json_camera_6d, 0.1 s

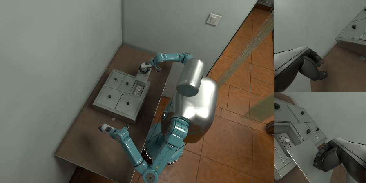R 57 -170 1556, -11 49 87, -99 -15 -4, 14, tips 15 30 124, 21 59 125, 4 58 125. L -220 279 1238, -25 41 88, 84 54 -1, 28, tips 15 -25 125, 22 -69 125, 4 -69 126. Base. Camera 1426, 7 -51 -86
{"right": {"position": [0.057, -0.170, 1.556], "rotation": [-0.108, 0.859, -0.500, -0.989, -0.146, -0.038], "gripper": 0.014, "thumb": [0.015, 0.030, 0.124], "index": [0.021, 0.059, 0.125], "middle": [0.004, 0.058, 0.125]}, "left": {"position": [-0.220, 0.279, 1.238], "rotation": [0.479, -0.736, 0.478, 0.842, 0.539, -0.014], "gripper": 0.028, "thumb": [0.015, -0.025, 0.125], "index": [0.022, -0.069, 0.125], "middle": [0.004, -0.069, 0.126]}, "base": [0.000, 0.000, 0.000]}

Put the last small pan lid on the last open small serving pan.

{"right": {"position": [0.041, -0.130, 1.518], "rotation": [-0.098, 0.854, -0.510, -0.991, -0.133, -0.031], "gripper": 0.000, "thumb": [0.016, 0.044, 0.120], "index": [0.021, 0.049, 0.122], "middle": [0.005, 0.053, 0.123]}, "left": {"position": [-0.220, 0.279, 1.238], "rotation": [0.480, -0.736, 0.477, 0.842, 0.540, -0.014], "gripper": 0.029, "thumb": [0.015, -0.025, 0.125], "index": [0.022, -0.069, 0.125], "middle": [0.005, -0.069, 0.125]}, "base": [0.000, 0.000, 0.000]}
